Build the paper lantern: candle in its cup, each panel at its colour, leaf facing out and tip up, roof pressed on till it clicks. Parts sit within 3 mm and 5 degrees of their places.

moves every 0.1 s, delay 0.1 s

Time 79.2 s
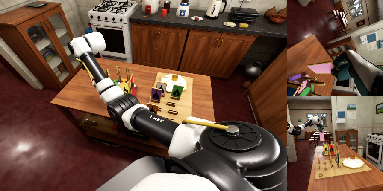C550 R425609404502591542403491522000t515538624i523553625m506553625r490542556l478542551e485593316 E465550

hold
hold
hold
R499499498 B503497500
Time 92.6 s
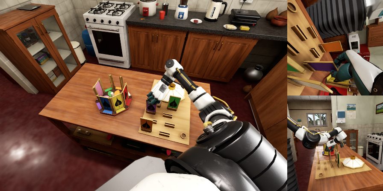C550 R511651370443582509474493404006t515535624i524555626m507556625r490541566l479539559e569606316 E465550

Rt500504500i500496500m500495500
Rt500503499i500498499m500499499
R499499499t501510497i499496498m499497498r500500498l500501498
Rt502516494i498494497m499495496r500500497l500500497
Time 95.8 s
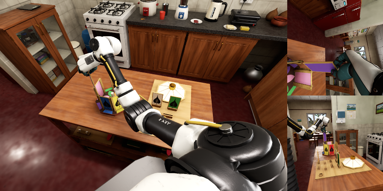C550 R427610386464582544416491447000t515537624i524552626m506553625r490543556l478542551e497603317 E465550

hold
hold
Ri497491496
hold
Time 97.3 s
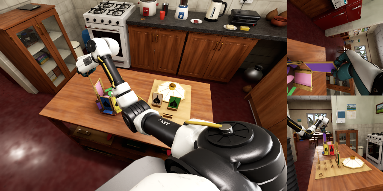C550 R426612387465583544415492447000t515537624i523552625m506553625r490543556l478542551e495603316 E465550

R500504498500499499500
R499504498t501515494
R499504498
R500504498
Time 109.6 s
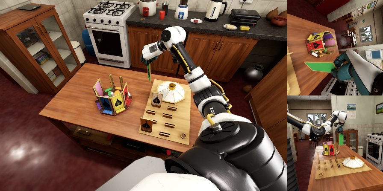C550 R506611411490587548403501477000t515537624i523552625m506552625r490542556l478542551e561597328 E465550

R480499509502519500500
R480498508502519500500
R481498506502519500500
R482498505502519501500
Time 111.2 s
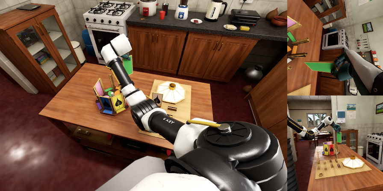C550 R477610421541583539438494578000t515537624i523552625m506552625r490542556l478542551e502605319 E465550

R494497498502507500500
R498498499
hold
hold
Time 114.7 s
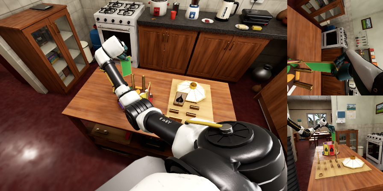C550 R475612421546582535446493584000t515537624i523552625m506552625r490543556l478542551e498603318 E465550

R501498499
hold
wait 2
R499499498
R499501498
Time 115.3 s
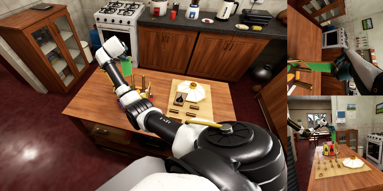C550 R476612421546582535446494584000t515537624i523552625m506552625r490543556l478542551e498603319 E465550

R500503498
R500503499
R500503499
R500503498
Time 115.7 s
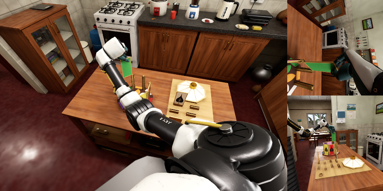C550 R475614421546582535446494584000t515537624i523552625m506552625r490543556l478542551e498603318 E465550

R500503498
R500503498
hold
R500500499
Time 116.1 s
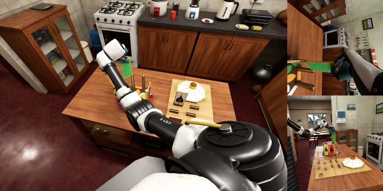C550 R476616421546582535446494584000t515537624i523552625m506552625r490543556l478542551e499604318 E465550

hold
hold
hold
R499509498
R499522498
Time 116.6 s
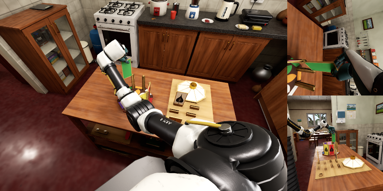C550 R476616421546582535446494584000t515537624i523552625m506552625r490543556l478542551e499604318 E465550

R500534498
R500538499
R500540499
R500539499500500500500
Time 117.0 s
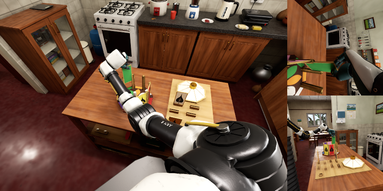C550 R475630421546582535446494584000t515537624i523552625m506552625r490543556l478542551e501608315 E465550

R500536498
R500529498
R500520499
R500513499
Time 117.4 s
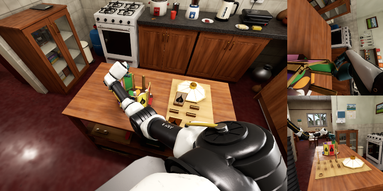C550 R475646421546582535446495584000t515537624i523552625m506552625r490543556l478542551e502610314 E465550

R500505499
hold
Rt503516494i499492497
hold
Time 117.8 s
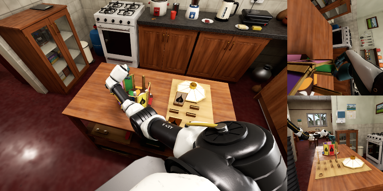C550 R475649421546582535446494584000t514537624i523552625m506552625r490543556l478542551e502610314 E465550

Rt502512496i499494498m500495497
R500500498t500504499i499498499m500498499
Rt500499500i499501500m500501500
R500499498t500497500i499503500m500503500
R500497498t500495500i500505500m500505500
R500491498t500489500i501515500m500513500r500498504l500498504
R500484498t500493500i500511500m500510500r500499503l500499503
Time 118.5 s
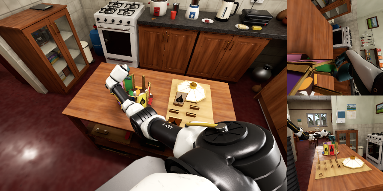C550 R475649421546582535446495584006t515534624i523555625m506555625r490543556l478542551e502610314 E465550

R500476498500499500500t500497500r500498507l501498506
R500471497499498500500r500500504
R502471495498496500500r500500504l500500503
R505477492498492499500r500500502l500500502
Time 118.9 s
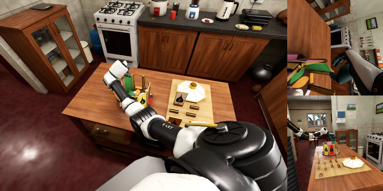C550 R475641421545582535445495583023t515528624i523566625m506565625r490541562l479540556e502610314 E465550

R508487487497488499500r500500502l500500502
R510495483495485500500m500500501l501499502
R511500481495483500500r500499501
R511501481495482499500r500499501
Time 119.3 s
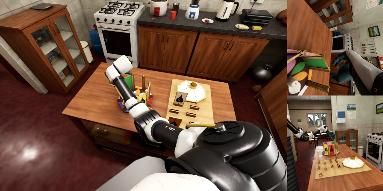C550 R478635416539584538432499573023t515528624i523566625m506566625r490541565l478539559e507614312 E465550

R511501481495482499500
R511500481495482499500
R512501480495482499500
R512501480496483499500
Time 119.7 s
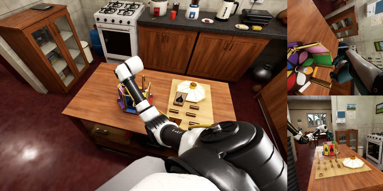C550 R483636409530586542415504552023t515528624i523566625m506565626r490540566l479539559e518619310 E465550

R512500479496483500500
R511500479495482500500
R511500479495482499500
R512500478496482499500
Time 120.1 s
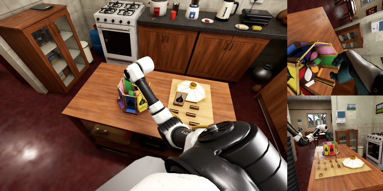C550 R487637400519588543404508527023t515528624i523566625m506565626r490540566l479539559e531621309 E465550

R511499478496483499500
R511499478495483499500
R512499478495482499500
R512499477496482499500
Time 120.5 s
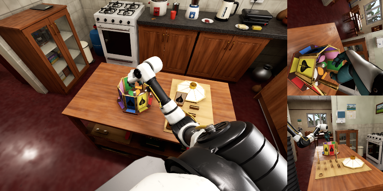C550 R491638391510590542401510500023t515528624i523566625m506565626r490540566l479539559e545620309 E465550

R512498477496482499500
R511498477495482499500
R512499477495482499500
R512499477496482499500
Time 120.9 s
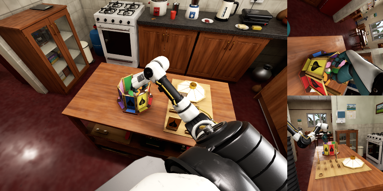C550 R496638381500593537404511473023t515528624i523566625m506565626r490540566l479539559e558616310 E465550

R512498477496483499500
R512498476496483499500
R513498476496482499500
R514498476495482499500
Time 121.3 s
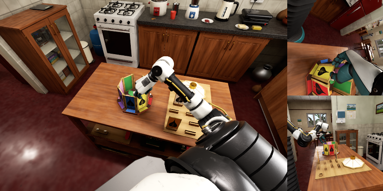C550 R501638371492595531415510448023t515528624i523566625m506565626r490540566l479539559e570610311 E465550

R514497476495482500500
R514497476496482500500
R514497476496482500500
R514497475496483500500
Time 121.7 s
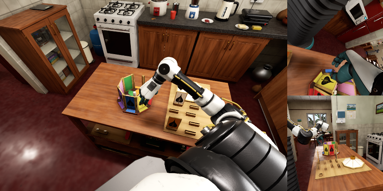C550 R507637360485596523433507426023t515528624i523566625m506565626r490540566l479539559e580602312 E465550

R515496475495482500500
R515496475495482500500
R516496475495482500500
R516496475496482500500
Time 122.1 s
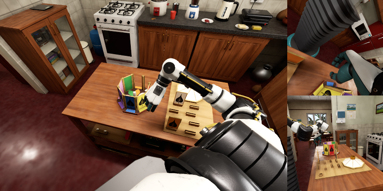C550 R513636349481597512454502411023t515528624i523566625m506565626r490540566l479539559e587594312 E465550

R516496475496482500500
R515495476496483500500
R513495479496485500500
R511496483496488500500
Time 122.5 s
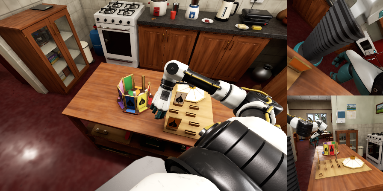C550 R520635338478598501479497402023t515528624i523566625m506565626r490540566l479539559e592586312 E465550

R506498490498493500500
hold
hold
hold
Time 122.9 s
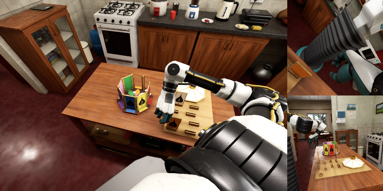C550 R524634333478597496491493401023t515528624i523566625m506565626r490540566l479539559e594582313 E465550

hold
hold
R498499501
R497499501
hold
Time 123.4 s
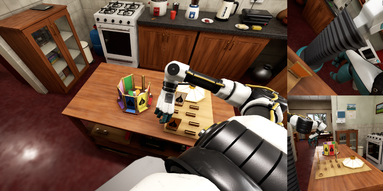C550 R524634334478598496491493401023t515528624i523566625m506565626r490540566l479539559e594583312 E465550

hold
hold
B502498495
B507493481
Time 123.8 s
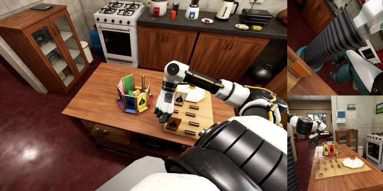C550 R523634334478598496491493401023t515528624i523566625m506565626r490540566l479539559e593584312 E465550

B514486463
B518482452
R500501504499500500500 B518482452
B515485460
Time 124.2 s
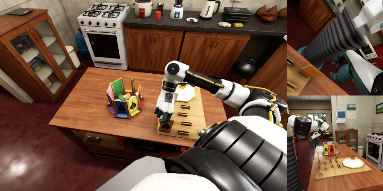C550 R524634335478598495491493401023t515528624i523566625m506565626r490540566l479539559e592584313 E465550

B509491477
hold
hold
hold
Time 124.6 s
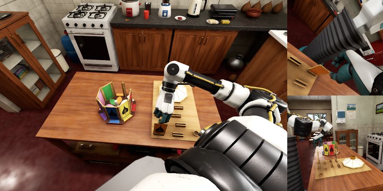C550 R523635333478597495491493401023t515528624i523566625m506565626r490540566l479539559e593584311 E465550

hold
hold
hold
hold
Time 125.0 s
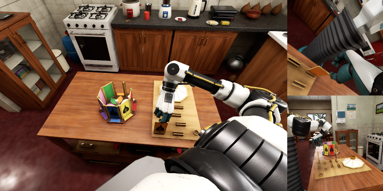C550 R524634334478597495491493401023t515528624i523566625m506565626r490540566l479539559e593584313 E465550

hold
hold
R499510499
R499523499
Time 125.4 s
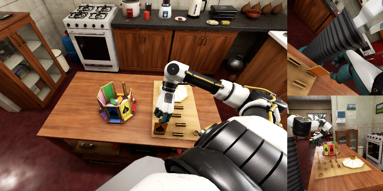C550 R523635334478598495491493401023t515528624i523566625m506565626r490540566l479539559e593584312 E465550

R499528500500500499500
R499526500
R499521500
R499516499
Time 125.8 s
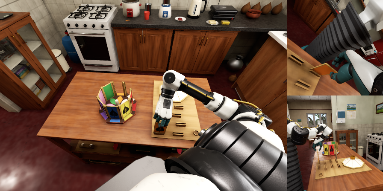C550 R523647334479598495491493401023t515528624i523566625m506565626r490540566l479539559e588597307 E465550

R499508499
hold
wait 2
Rt500504500i500495500m500494500
hold
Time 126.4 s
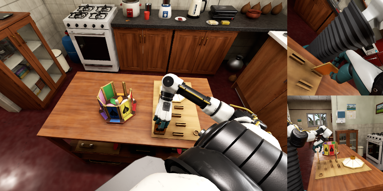C550 R524650334479598495491493401023t515528624i523566625m506565626r490540566l479539559e586602305 E465550

Rt500504500i500495500m500494499
Rt500504500i500495500m500494499
Ri500495500m500494500
Rt500504500i500494500
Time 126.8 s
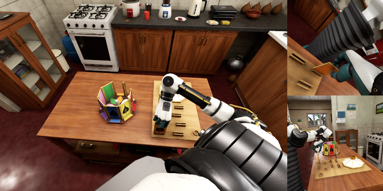C550 R524650334479598495491493401012t515533624i523560626m506558625r490540566l479539559e586602305 E465550

Rt500504500i500494500m500495500
Rt500504500i500494500m500496500
Rt501500500i500498500m500499500
Rt501507498i499497498m499497498l500500499
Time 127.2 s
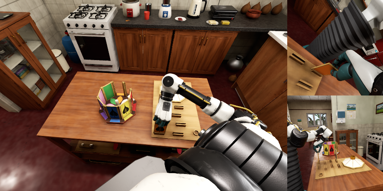C550 R524650334479598495491493401003t515536625i524553626m507553626r490540566l479539559e586602305 E465550

Rt501514495i499495497m499494496r500500497l500500497
Rt502518493i498493496m499492495l501500497
R499493500t502516494r500500497
R499482500t502516494i498492497m500492496r500500497l501501497
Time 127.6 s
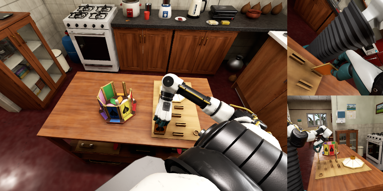C550 R524650334479598495491493401000t515537624i524553625m506553625r490540563l479539557e586602305 E465550

R499468500
R499456499r500500497
R499449499r500501497l500500498
R499446500
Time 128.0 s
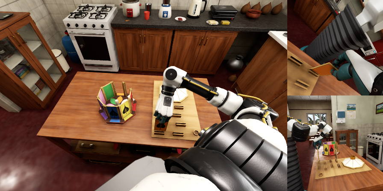C550 R524638334479598495491493401000t515538624i523553625m507553625r490540560l479540554e592589311 E465550

R498447501
R496451502500502500500r500501498l500501498
R492463506500506500500
R488476513500511500500
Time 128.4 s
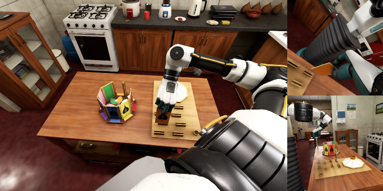C550 R523616334480598496490494401000t515538624i523553625m507553625r490541558l479540552e596563318 E465550

R485489518501515500500t501516494r499501499l500501499
R483497521501518500500
R482500522501519499500
R481501522501519499500
